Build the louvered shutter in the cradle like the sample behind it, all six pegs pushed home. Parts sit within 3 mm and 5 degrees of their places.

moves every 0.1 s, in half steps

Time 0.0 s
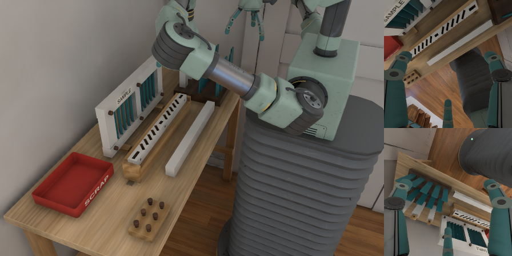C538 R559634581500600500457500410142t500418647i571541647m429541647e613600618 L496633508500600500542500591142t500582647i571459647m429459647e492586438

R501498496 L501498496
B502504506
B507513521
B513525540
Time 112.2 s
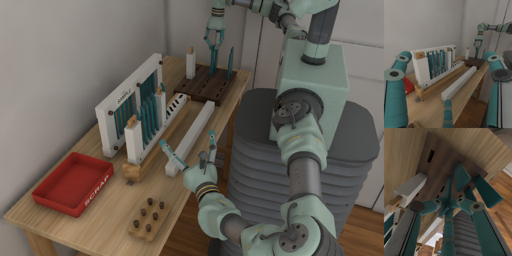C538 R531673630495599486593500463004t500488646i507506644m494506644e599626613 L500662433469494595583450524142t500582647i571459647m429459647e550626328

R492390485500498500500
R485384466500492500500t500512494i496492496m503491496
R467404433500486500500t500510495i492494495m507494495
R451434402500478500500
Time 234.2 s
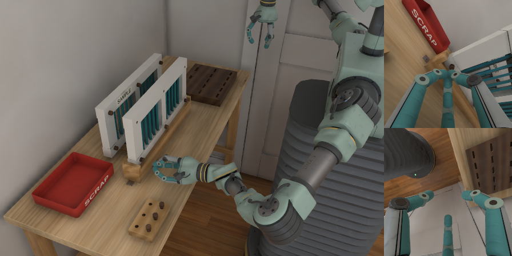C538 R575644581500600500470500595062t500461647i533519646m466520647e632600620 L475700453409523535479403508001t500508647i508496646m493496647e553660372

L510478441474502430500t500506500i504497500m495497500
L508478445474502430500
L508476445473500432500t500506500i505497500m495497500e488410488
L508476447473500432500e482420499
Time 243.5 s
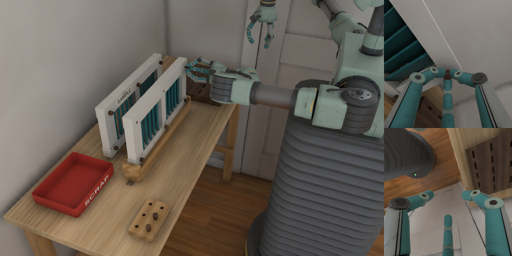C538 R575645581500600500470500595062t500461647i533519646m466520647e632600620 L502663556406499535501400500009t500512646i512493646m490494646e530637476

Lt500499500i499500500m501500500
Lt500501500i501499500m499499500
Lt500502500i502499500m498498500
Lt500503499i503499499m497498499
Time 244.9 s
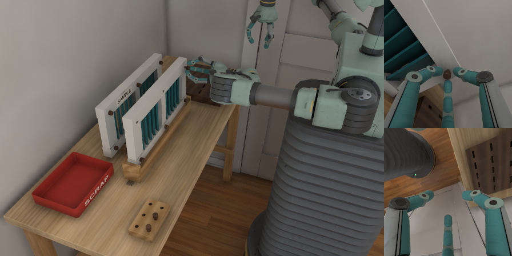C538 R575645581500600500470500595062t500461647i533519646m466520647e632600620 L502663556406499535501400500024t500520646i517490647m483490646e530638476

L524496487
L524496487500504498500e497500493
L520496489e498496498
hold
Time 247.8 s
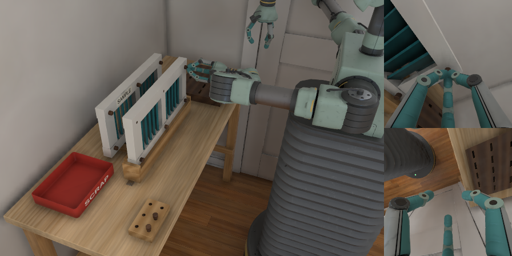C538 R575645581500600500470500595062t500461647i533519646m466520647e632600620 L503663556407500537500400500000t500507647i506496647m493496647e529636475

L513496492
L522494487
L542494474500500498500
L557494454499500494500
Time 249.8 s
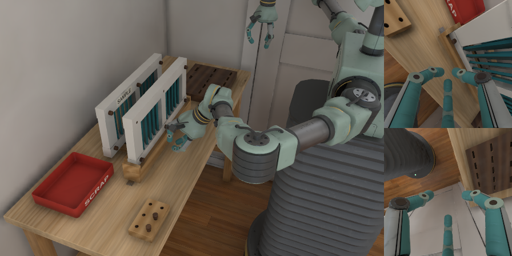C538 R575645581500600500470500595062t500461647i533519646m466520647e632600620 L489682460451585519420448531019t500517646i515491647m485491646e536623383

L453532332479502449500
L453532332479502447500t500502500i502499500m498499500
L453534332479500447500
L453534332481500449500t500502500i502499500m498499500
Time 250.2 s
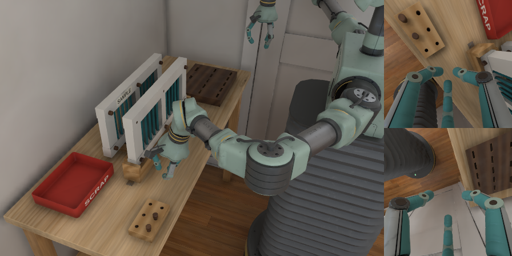C538 R575645581500600500470500595062t500461647i533519646m466520647e632600620 L483687438473596510411471535023t500519646i517491647m484490646e542624376

L458542343482500453500
L463552359484502457500i501499500
L474562399488502468500e473520535
L484566439e475522531
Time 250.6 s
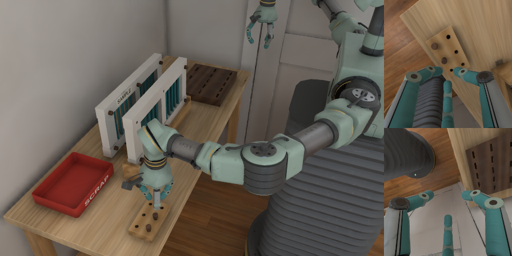C538 R575645581500600500470500595062t500461647i533519646m466520647e632600620 L476696414498600502407497537026t500521646i518490647m482489646e540626378

L494552471495500491500
hold
hold
hold
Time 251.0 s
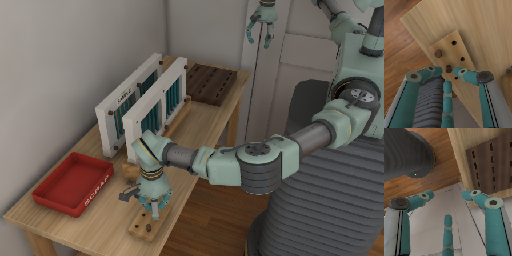C538 R575645581500600500470500595062t500461647i533519646m466520647e632600620 L476702412500600500407500537026t500521646i518490647m482489646e538628380

hold
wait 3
L503496505
L503496507
hold
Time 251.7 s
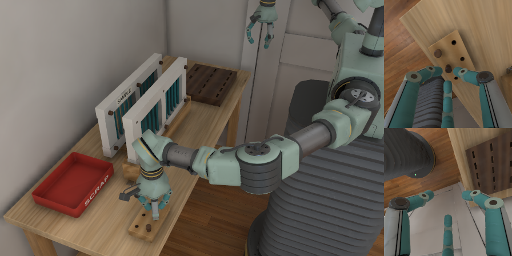C538 R575645581500600500470500595062t500461647i533519646m466520647e632600620 L476702412500600500407500537026t500521646i518490647m482489646e538628380

hold
hold
hold
L502510500
L502522500
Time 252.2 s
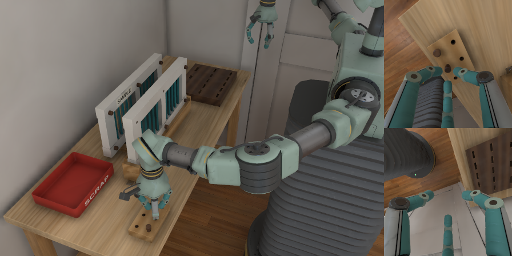C538 R575645581500600500470500595062t500461647i533519646m466520647e632600620 L476702412500600500407500537026t500521646i518490647m482489646e538628380

L502534498
L502536500t500497500i496502500m503502500
L502526498t500496500
Li496503500m504502500
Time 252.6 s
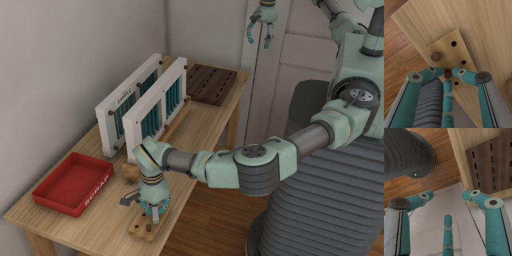C538 R575645581500600500470500595062t500461647i533519646m466520647e632600620 L476708412500600500407500537020t500518646i515491647m484491646e537630381

Lt500496500i496503500m504502500
Lt500496501i496503500m504502500
Li495502500m504503500
Lt500500499i498501499m501501500
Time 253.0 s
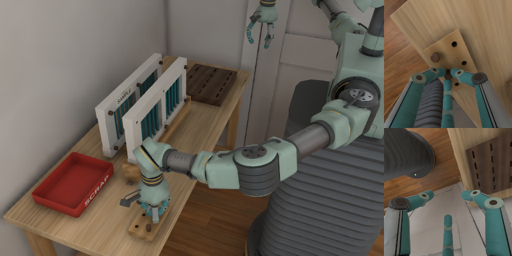C538 R575645581500600500470500595062t500461647i533519646m466520647e632600620 L476708412500600500407500537014t500515647i512493647m487492647e537631381

Lt500492495i488507493m511507493
Lt500483490i479512485m521512485
Lt500478487i473515479m528516479
Lm526515480
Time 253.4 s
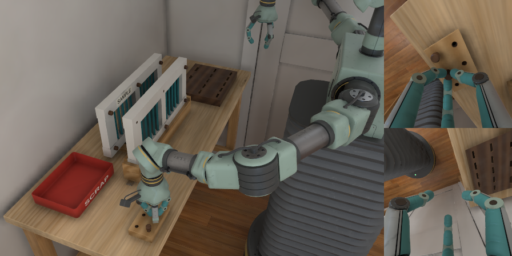C538 R575645581500600500470500595062t500461647i533519646m466520647e632600620 L476708412500600500407500537010t500513645i511495646m489493646e537631381

hold
L504494501
L504478503
L502456502
L503430505500500502500
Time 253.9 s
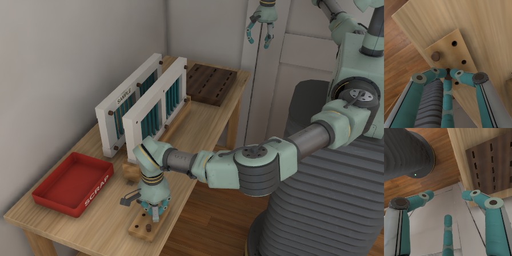C538 R575645581500600500470500595062t500461647i533519646m466520647e632600620 L476706412500600500407500537010t500513645i510495646m489493645e537630381

L506414513501500506500
L516410547507500523500
L528416587514500540500e539472455
L539424623522500558500e543482450
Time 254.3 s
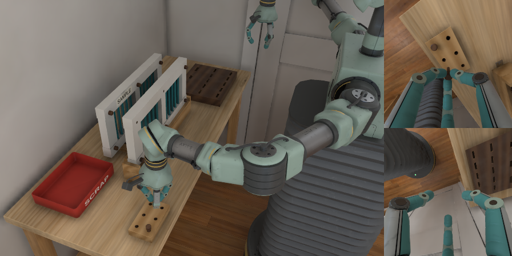C538 R575645581500600500470500595062t500461647i533519646m466520647e632600620 L477694417492600503407491536009t500513645i510495646m489493645e541626377

L546432644527500566500
L549438652530502571500
L551440657530502571500
L550442659530502571500
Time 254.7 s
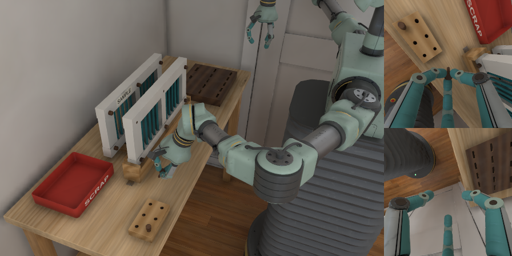C538 R575644581500600500470500595062t500461647i533519646m466520647e632600620 L481686436462592513415460534009t500513645i510495646m489493645e546625371

L550442661530502573500m525517481
L548442660532502573500
L548442660532502573500
L548442660532502573500
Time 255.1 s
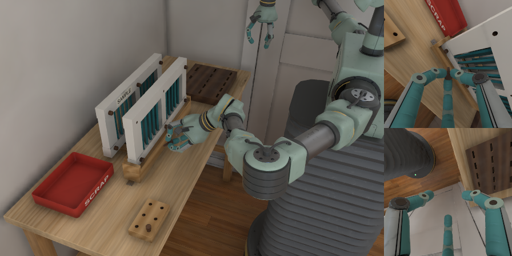C538 R575645581500600500470500595062t500461647i533519646m466520647e632600620 L488677462429566526440425525009t500513645i510495646m489493646e540629378

L548442660534502573500
L546440660534502573500e421580658
L544442658534502573500
L531450650531502569500
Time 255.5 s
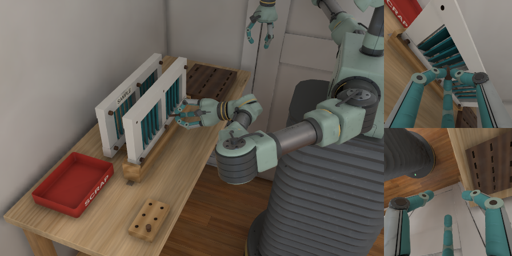C538 R575645581500600500470500595062t500461647i533519646m466520647e632600620 L494668487411531535472405512009t500513645i510495646m489493646e528639399

L515462637526500560500
L489478606520500543500
L470494572512500528500e487514577
L468500538e492494539
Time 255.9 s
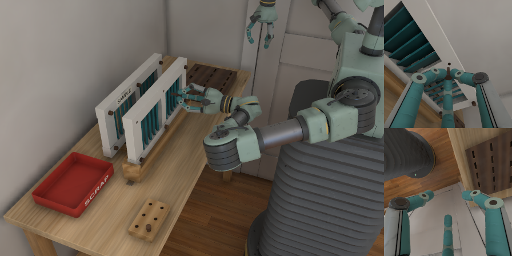C538 R575645581500600500470500595062t500461647i533519646m466520647e632600620 L493663505407502537498400501009t500513645i510495646m489493646e523650419

hold
hold
hold
L500498498
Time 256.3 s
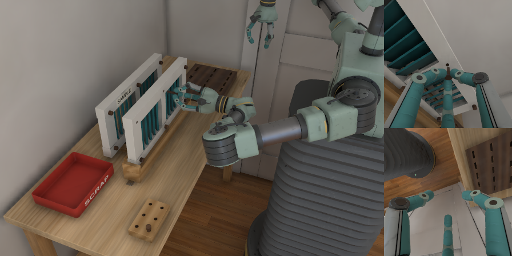C538 R575645581500600500470500595062t500461647i533519646m466520647e632600620 L491663507407499537501400500009t500513645i510495646m489493646e523648421

hold
L500498498
L496498497
L492498499
L488498498
L488500500
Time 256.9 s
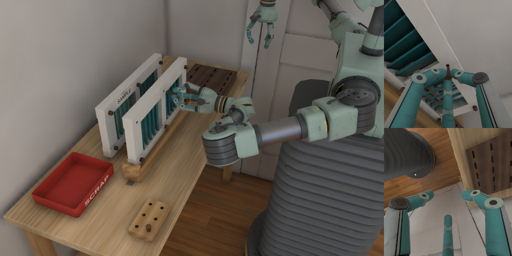C538 R575645581500600500470500595062t500461647i533519646m466520647e632600620 L490663507407499537501400500009t500513645i510495646m489493646e523648421

L488500500i475514481m525517480
L488498502
L488498502
L488496502
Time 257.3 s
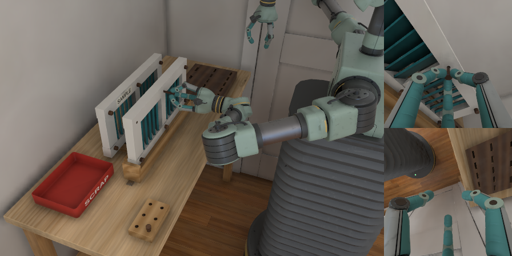C538 R575645581500600500470500595062t500461647i533519646m466520647e632600620 L487663508407499537501400500009t500513645i510495646m489493646e523647421

L488498502
L487498504
L487498504
L487498504
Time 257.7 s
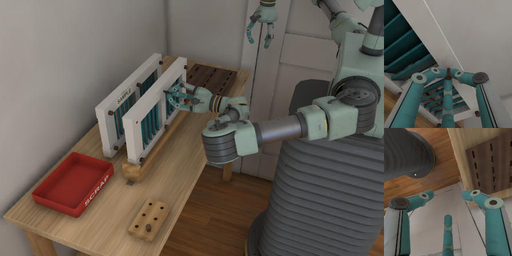C538 R575645581500600500470500595062t500461647i533519646m466520647e632600620 L485663509407499537501400500009t500513645i510495646m489493646e522646421

L487498504
L489498505
hold
L496498499
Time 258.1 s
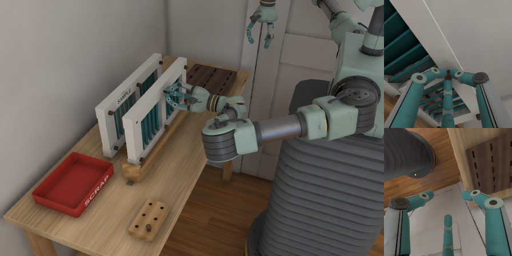C538 R575645581500600500470500595062t500461647i533519646m466520647e632600620 L483663509407499537501400500009t500513645i510495646m489493646e522645422

hold
hold
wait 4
L501498496
hold
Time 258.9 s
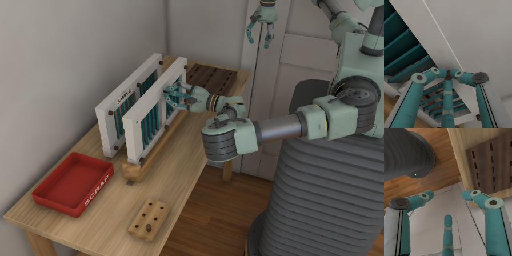C538 R575645581500600500470500595062t500461647i533519646m466520647e632600620 L483663510407499537501400500009t500513645i510495646m489493646e522645422

hold
Lt500484491i480510487m519514486
Lt500494497i493504496m507505496
L501498496t500501500i501500500m500499500
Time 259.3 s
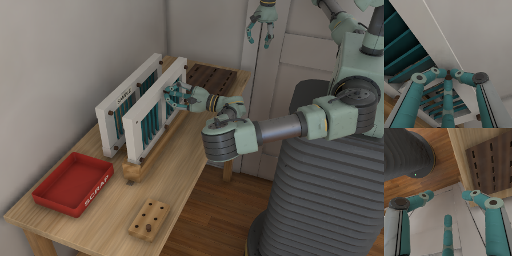C538 R575645581500600500470500595062t500461647i533519646m466520647e632600620 L483663509407499537501400500010t500514645i510495646m488494646e522645422

Lt500502500i502499500m499499500
Lt500503500i503499500m498499500
Lt500503500i502498500m497499500
Li502499500
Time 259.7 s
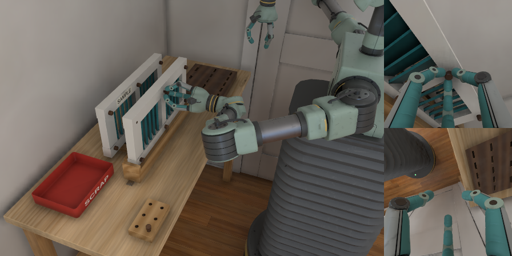C538 R575645581500600500470500595062t500461647i533519646m466520647e632600620 L483664509407499537501400500017t500517646i513493646m486492646e522645421

Lt500501500i503498500m498499500
Lt500501500i503498500m498499500
Lm498499500
Lt500502501i502498501
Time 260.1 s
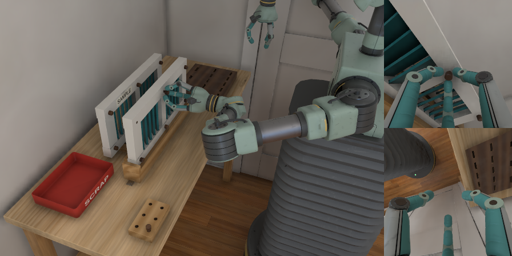C538 R575645581500600500470500595062t500461647i533519646m466520647e632600620 L483663509407499537501400500023t500519646i517491646m483490646e522645421

L505498497
L507498497
L513498494
L517496492500498498500
L523496491
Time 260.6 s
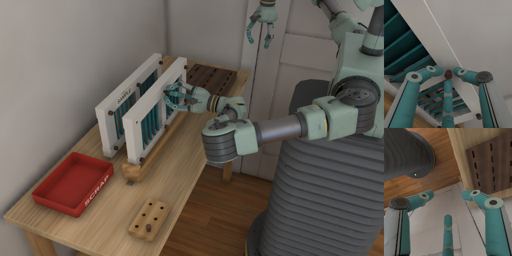C538 R575645581500600500470500595062t500461647i533519646m466520647e632600620 L484664509407500537501400500024t500520647i517490647m483490646e522646421

L528494490
L523494491
L515494492500500500500
hold
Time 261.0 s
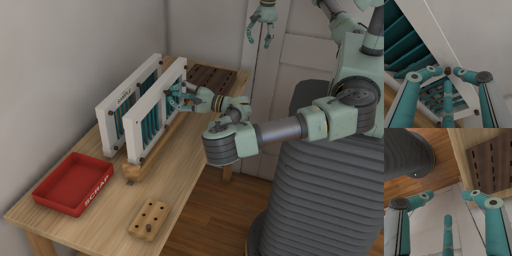C538 R575645581500600500470500595062t500461647i533519646m466520647e632600620 L487663508407500536500400500024t500520647i517490647m483490646e523647421

Lt500496500i496502500m503501501
L502498498t500495500i495503500m504502501
Lt500495500m504502500
Lt500495500i495503500m505503500
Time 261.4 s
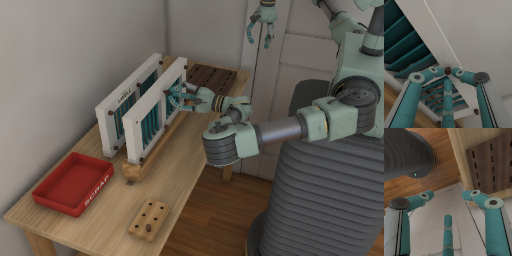C538 R575645581500600500470500595062t500461647i533519646m466520647e632600620 L487663508407500536500400500016t500516647i513492647m486492647e523647420

Lt500495500i495503500m505503500
Lt500495500i495503500m505503500
Lt500495500i495503500m505503500
Lt500495500i495503500m505503500
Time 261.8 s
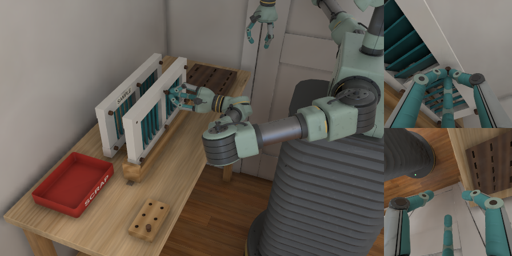C538 R575645581500600500470500595062t500461647i533519646m466520647e632600620 L487663508407500536500400500004t500510647i508495647m491495647e523647421

L500498498t500495500i495503500m505503500
L496498501t500496498i494503497m505503497
L490498503t500495498i493504496m507504496
L485496506t500494498i493505496m507504496e495484507
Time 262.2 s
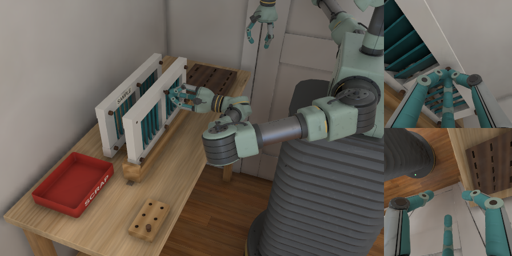C538 R575645581500600500470500595062t500461647i533519646m466520647e632600620 L487663508407500536500400500000t500507647i506496648m493496647e523647421

L483496506
Li493504496
Lt500495497
hold
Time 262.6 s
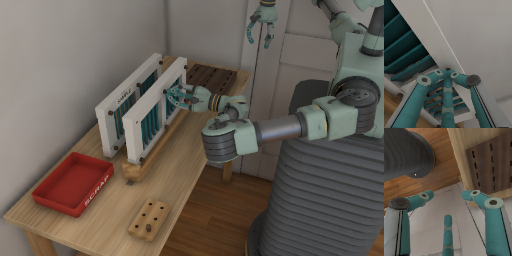C538 R575645581500600500470500595062t500461647i533519646m466520647e632600620 L484663509407500536500400500000t500507648i506496648m493496648e522645421

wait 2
L504498499
L507498497
L515498492
L526496486
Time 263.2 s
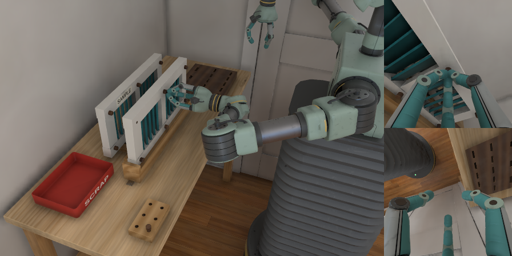C538 R575645581500600500470500595062t500461647i533519646m466520647e632600620 L485663509407500536500400500000t500507647i506496648m493496648e522646421

L545494468499500496500t500496497i494504496
L558496446495500489500
L541506407490500472500t500498498i496502497m504503497e516478413
L514520373482500455500t500501499i500499498m500500498e526440370
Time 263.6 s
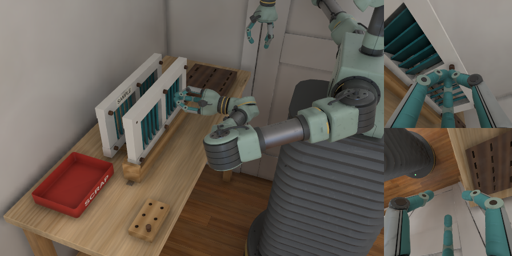C538 R575645581500600500470500595062t500461647i533519646m466520647e632600620 L492663503407506537495400502000t500508647i506496647m493496647e524647416

L484530344476500442500t500505500i504497499m496498499e543406336
L470538330473500434500e563396323
L464542325472500429500t500505500i505497500m496498500e579404327
Re498500500 L464542327474500430500t500504500i505497500m496497500e591418345
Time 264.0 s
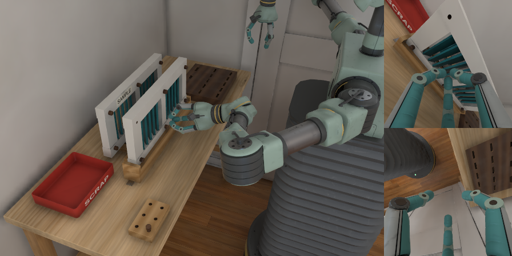C538 R575645581500600500470500595062t500461647i533519646m466520647e632600620 L488670479414538533465408515008t500513647i510494646m490495646e531633391

L462542329474500428500i503498500
L462540329476500428500t500502500i503499500m497498500
L459540331476500428500
L459540331476500430500t500503500i503499500m497498500
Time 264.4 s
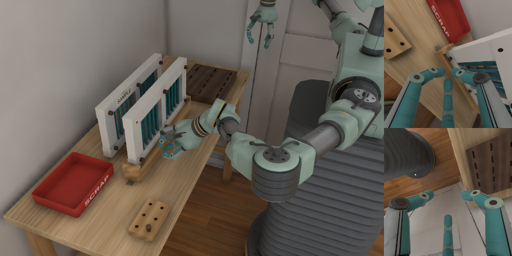C538 R575645581500600500470500595062t500461647i533519646m466520647e632600620 L482679449437574523431433528016t500516646i514492646m486492646e545625372

L459542333474500430500
L461542333474502430500t500503500i503498500m497498500
L461544335474502428500t500502500
L462546337474502428500t500503500i502499500m498499500
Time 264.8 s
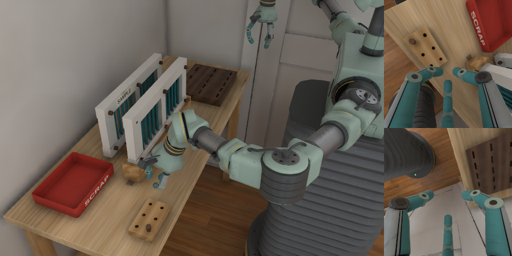C538 R575645581500600500470500595062t500461647i533519646m466520647e632599620 L476686423468594511412466535023t500519646i517490646m483490646e548623369

L465554348475502434500
L469562364478500442500
L479568404486500460500e442518567
L488568442491500477500
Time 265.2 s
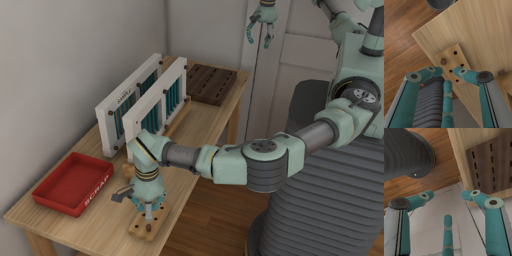C538 R575645581500600500470500595062t500461647i533519646m466520647e632599620 L472697404497600501407497537025t500521646i518490646m482490646e540624378

L498550473495500489500
L502530488
L503510496
hold
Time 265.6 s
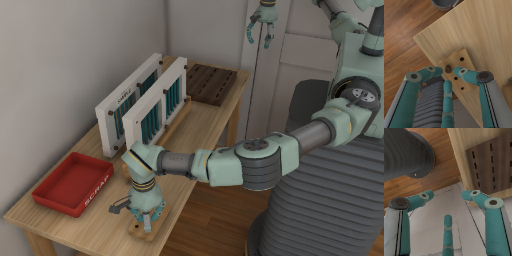C538 R575644581500600500470500595062t500461647i533519646m466520647e632599620 L472702401500600500407500537025t500521646i518490646m482490646e537626381

hold
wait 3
L503494505
hold
hold
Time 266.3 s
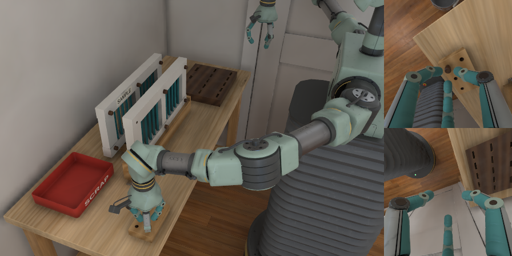C538 R575645581500600500470500595062t500461647i533519646m466520647e632599620 L471702402500600500407500537025t500521646i518490646m482490646e537626381

hold
hold
L504510501
L504524501
L504534501
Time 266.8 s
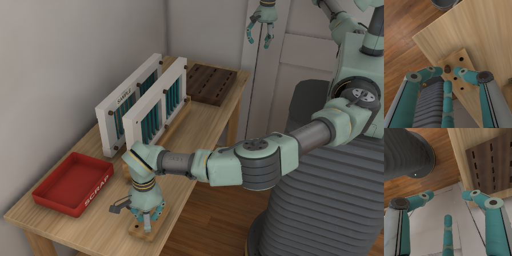C538 R575645581500600500470500595062t500461647i533519646m466520647e632599620 L472703402500600500407500537025t500521646i518490646m482490646e537627381

L504536501t500496500i497502500m503502500
L504526501t500495500
L504514501i496502500m504502500
Lt500495500i496502500m504502500
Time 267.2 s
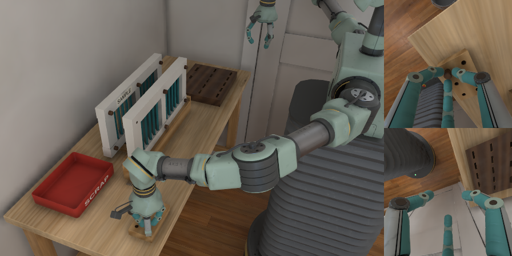C538 R575645581500600500470500595062t500461647i533519646m466520647e632599620 L472708402500600500407500537018t500517646i515491646m485491646e537629382

Lt500495500i496502500m504502500
Lt500495500i496502500m504502500
Lt500497499i496503498m504503498
Lt500489493i485509490m515509490
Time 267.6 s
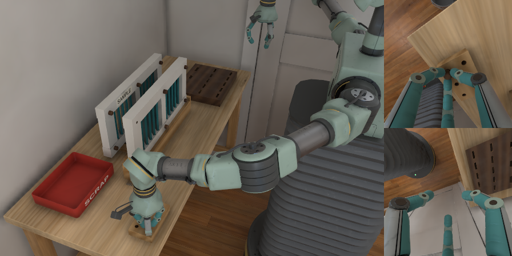C538 R575645581500600500470500595062t500461647i533519646m466520647e632599620 L472708402500600500407500537013t500514647i513492647m487492647e537629382

Lt500481488i475515482m525515482
Lt500478486i473515479m527516479
Li474515480m526515480
hold
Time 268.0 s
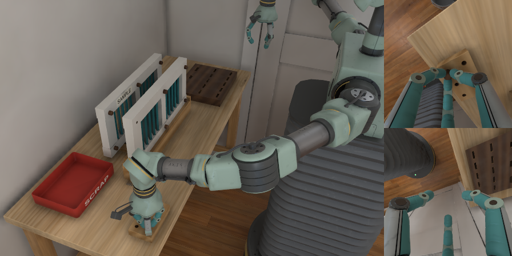C538 R575645581500600500470500595062t500461647i533519646m466520647e632599620 L472708402500600500407500537010t500512646i511493645m489493646e537629382

L504494501
L502476500
L504452501
L503424507501500504500
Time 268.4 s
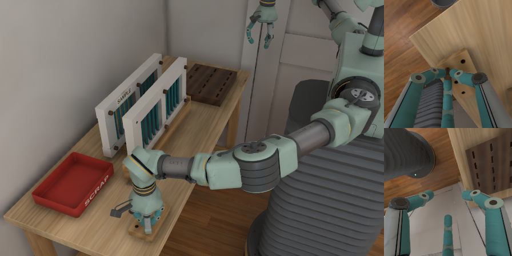C538 R575645581500600500470500595062t500461647i533519646m466520647e632599620 L472705402500600500407500537010t500512646i511493645m489493646e537628381

L508404515504500513500
L512402540512500532500
L517410565519500551500
L522422584527500566500
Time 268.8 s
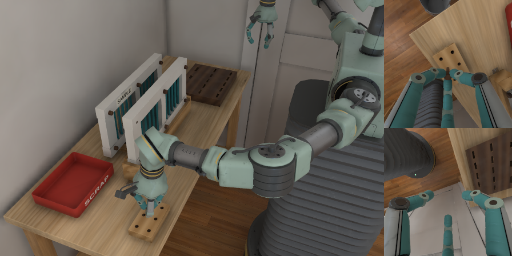C538 R575645581500600500470500595062t500461647i533519646m466520647e632599620 L472693406488599504408488537010t500512646i511493645m489493645e543624374

L525430596530500575500
L526434601531500577500
L526436603533502577500
L526436603533502577500
